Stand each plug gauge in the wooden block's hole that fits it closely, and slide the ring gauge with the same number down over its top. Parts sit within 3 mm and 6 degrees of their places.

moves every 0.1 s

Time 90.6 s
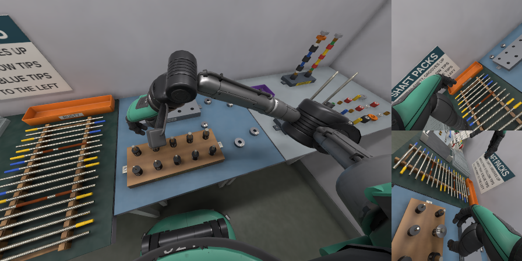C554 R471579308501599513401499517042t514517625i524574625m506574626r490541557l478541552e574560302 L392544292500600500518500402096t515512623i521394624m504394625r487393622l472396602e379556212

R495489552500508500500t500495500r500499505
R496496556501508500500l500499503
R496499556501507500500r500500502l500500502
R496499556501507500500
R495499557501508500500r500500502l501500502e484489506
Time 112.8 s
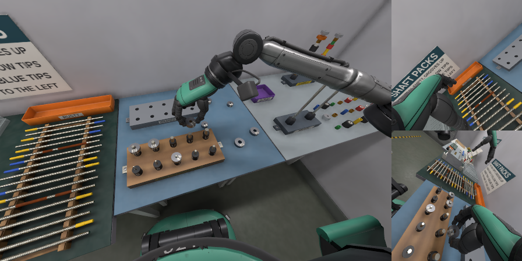C554 R502575311499600499401499489024t515526625i524566626m506565625r490542556l478541551e603540293 L392544292500600500518500402096t515512623i521394624m504394625r487393622l472396602e379556211

R544503465499486500500e536497465
R541506467499487500500
R531511475499489499500
R520516484499492499500
R509513493
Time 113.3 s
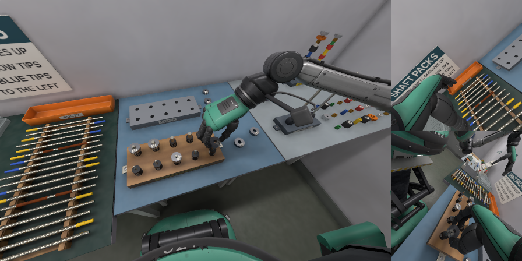C554 R518581298499600498404499471024t515526625i524566626m506565625r490542556l478541551e617539278 L392544292500600500518500402096t515512623i521394624m504394625r487393622l472396602e379556212

R503505498499498500500
hold
hold
R499503501
R498506501
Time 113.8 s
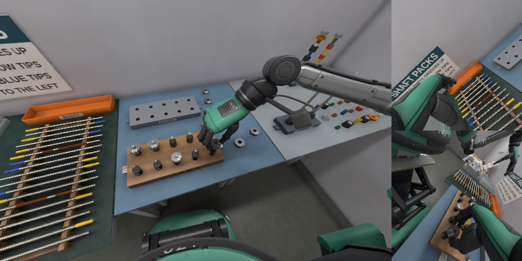C554 R518582298499600498405499469024t515526625i524566626m506565625r490542556l478541551e617539277 L392544292500600500518500402096t515512623i521394624m504394625r487393622l472396602e379556211

R498508501
R498507501
R498505501
hold
hold
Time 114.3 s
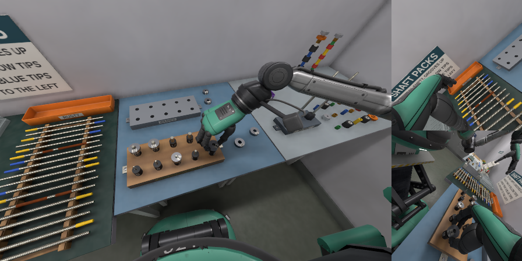C554 R517585299499600498405499470024t515526625i524566626m506565625r490542556l478541551e617540278 L392544292500600500518500402096t515512623i521394624m504394625r487393622l472396602e379556211

hold
R501504499
R502509499
R501510499
R500507500
R500504500m500496499r500501499
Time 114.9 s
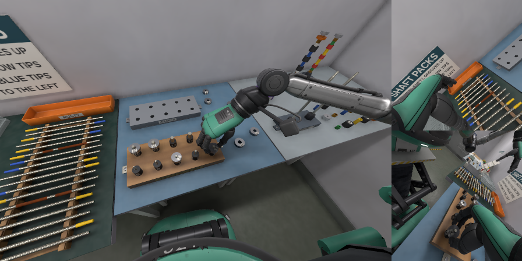C554 R518588298499600497405498470024t515526625i524566626m506565625r490542556l478541551e617541277 L392544292500600500518500402096t515512623i521394624m504394625r487393622l472396602e379556211

hold
hold
Rt501510498i499494499m500496499
R500499500t501503500i500498500m500499500
R500498500t500499500i500501500m500501500
R500496500t500499500
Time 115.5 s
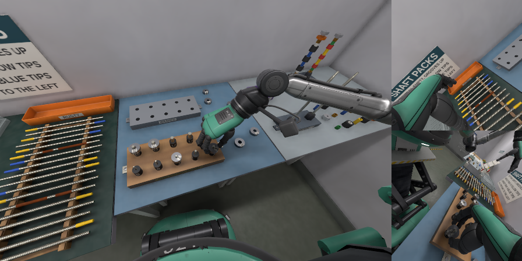C554 R518588298499600498405499470027t514524625i524567626m506566626r490543556l478541551e617541277 L392544292500600500518500402096t515512623i521394624m504394625r487393622l472396602e379556211

R501486500500501500500t500498500i500502500m500502500
R504475502500503500500t500498500i500502500m500503500
R513474507500509500500t500495500i500506500m500507500r500499502l500499501
R522479513500515500500t500491499i500510499m500511499r500498504l500499504
R529487517500518500500t501489499i499513499m500513499r500497504l501497504
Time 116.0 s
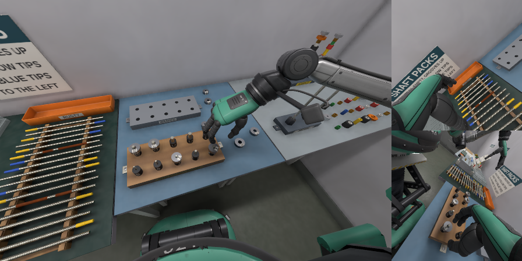C554 R523579301499600498402499481040t514519625i524573626m506574626r490541558l478540552e621537272 L392544292500600500518500402096t515512623i521394624m504394625r487393622l472396602e379556211

R531494518500518500500t501492500r500499505l501499505
R532498519500519500500i500504500
R532499519500519499500t500499500m500501500r500499503l500501503
R533500519500519499500r500500502l500500502
R533500519500518499500r500500502
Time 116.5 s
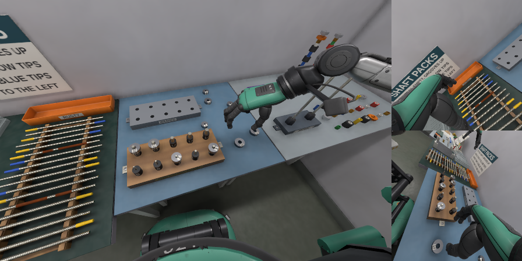C554 R540577312499600498402499518056t515511624i524582625m506583625r490540564l478539558e627531257 L392544292500600500518500402096t515512623i521394624m504394625r487393622l472396602e379556211

R532500519501518500500r500500502l501500501
R532500519501519500500r500500502l501500501
R532501519500519500500
R532503518500518499500
R529510517500518499500e502498487
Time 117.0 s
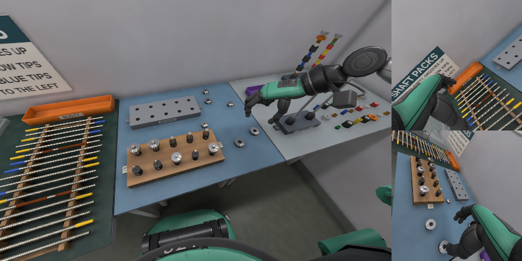C554 R557578322499600499413500549056t515511624i524582625m506582625r490540566l479539559e629527247 L392544292500600500518500402096t515512623i521394624m504394625r487393622l472396602e379556211

R525519515500518499500e501500491
R516532509500511500500e501503496
R507542504501504500500e500502502
R501540501
R500532499500500499500
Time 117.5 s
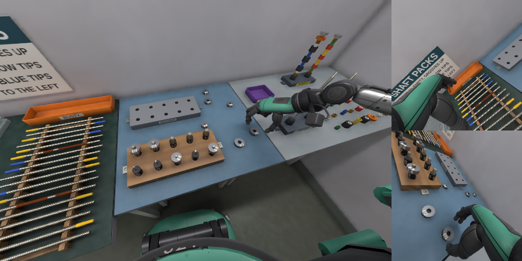C554 R562596326499600499421500561056t515511624i524582625m506582625r490540566l479539559e630528246 L392544292500600500518500402096t515512623i521394624m504394625r487393622l472396602e379556211

R500516500
hold
R500500499
hold
R500501500t500503500i500497500m500497500
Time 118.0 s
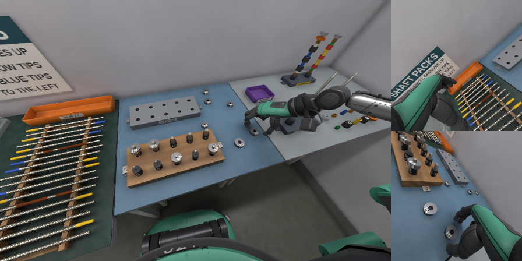C554 R562599326499600499421500561056t515511624i524582625m506582625r490540566l479539559e629529247 L392544292500600500518500402096t515512623i521394624m504394625r487393622l472396602e379556211

R500507500t500509500i500491500m500492500
R500514500t500512500i500488500m500488500
R501511499t500511500i500488500m500488500
Rt500510500i500488500m500488500
Rt500510500i500492500m500490500
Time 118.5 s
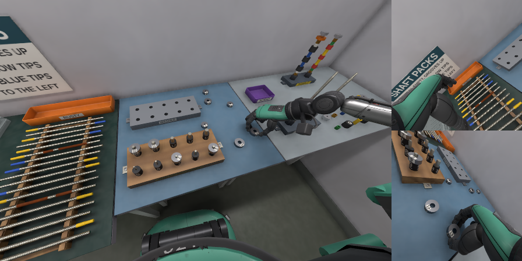C554 R562603326499600499421500561030t515522625i525568626m506567626r490540566l479539559e629529248 L392544292500600500518500402096t515512623i521394624m504394625r487393622l472396602e379556211

R500501500t500501499i499499499m500500499
Rt501506498i499498498m500499498r500501499l500500499
R500501500t501511497i499496498m500498498r500500497l500500497
R500500500t501512498i499495499m500496499
R500498500t501512498i499494499m500495499r500500497l501500497
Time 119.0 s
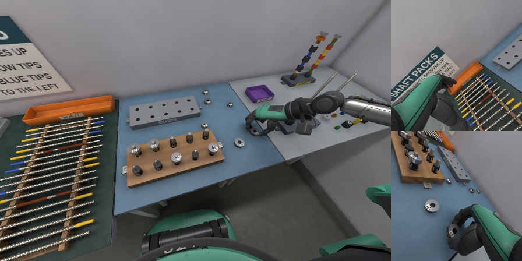C554 R562603326499600499421500561030t515523624i524568625m507568625r490540563l479539557e629529248 L392544292500600500518500402096t515512623i521394624m504394625r487393622l472396602e379556211

R500491500r500500497
R500480500i499493499r500500497l501501498
R499466500t501509498i499494499r500500497l500500498
R498455500t501508499i499495499m499496499l500500498
R493449498500499500500t501509498i499494498r500501497l500500498
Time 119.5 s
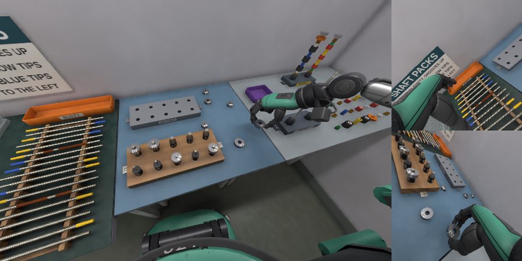C554 R562588326499600499421500561030t515523624i524568626m506567625r490540559l479540553e630527245 L392544292500600500518500402096t515512623i521394624m504394625r487393622l472396602e379556211

R484452496500497501500t501511497m500495498l500501498
R468468492500494501500
R453484488499492500500r499501499l500501499
R446495487499492500500l500501499
R445499487500492501500r500501499
